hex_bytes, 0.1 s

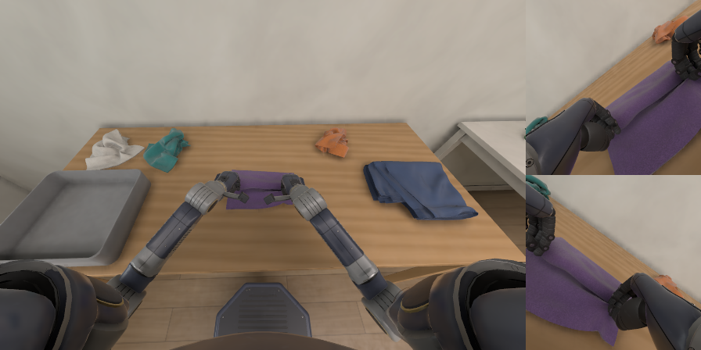R 83 587 376, -10 97 20, -4 -20 98, 0, tips 15 48 120, 18 61 126, 2 56 125, -12 51 122, -28 53 109. L -105 586 387, 12 98 19, -15 20 -97, 0, tips 13 -59 116, 21 -51 123, 3 -50 123, -13 -50 122, -27 -52 110. Base. Head 0 52. Camera 1427, 0 79 62, 100 0 0

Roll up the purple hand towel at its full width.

7FC80F7BD8038037E6FFF80080080080080080080080080080080080080080080080D8027B48017F77D1FFF80080080080080080080080080080C7CD7F47FD7E6802800800800800800
